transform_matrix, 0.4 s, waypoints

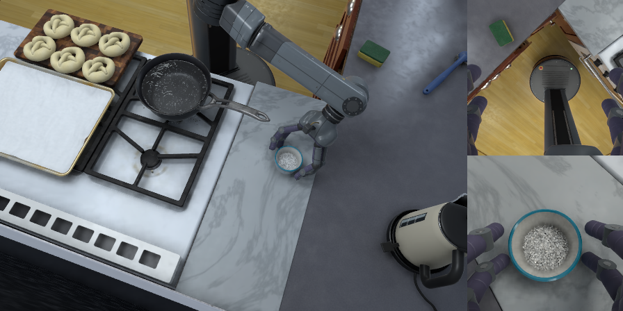R 778 -180 36, 9 -63 -77, -99 -14 0, 98, tips 22 -59 176, 22 58 176, -22 58 176, -22 -58 176. L 507 128 439, 0 0 -100, 0 -100 0, 151, tips 22 88 176, 22 -88 176, -22 -88 176, -22 88 176. Camera 1060 -547 985, -35 21 -91, 47 88 2
right matrix: 0.109 -0.990 0.093 0.778 -0.760 -0.144 -0.634 -0.180 0.641 -0.002 -0.768 0.036; gripper: 0.098; thumb: 0.022 -0.059 0.176; index: 0.022 0.058 0.176; middle: -0.022 0.058 0.176; ring: -0.022 -0.058 0.176
left matrix: 1.000 0.001 0.000 0.507 0.001 -1.000 0.000 0.128 0.000 0.000 -1.000 0.439; gripper: 0.151; thumb: 0.022 0.088 0.176; index: 0.022 -0.088 0.176; middle: -0.022 -0.088 0.176; ring: -0.022 0.088 0.176

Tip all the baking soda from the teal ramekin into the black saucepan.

right matrix: 0.109 -0.990 0.094 0.778 -0.760 -0.144 -0.634 -0.181 0.641 -0.003 -0.767 0.036; gripper: 0.088; thumb: 0.022 -0.053 0.176; index: 0.022 0.054 0.176; middle: -0.022 0.054 0.176; ring: -0.022 -0.053 0.176
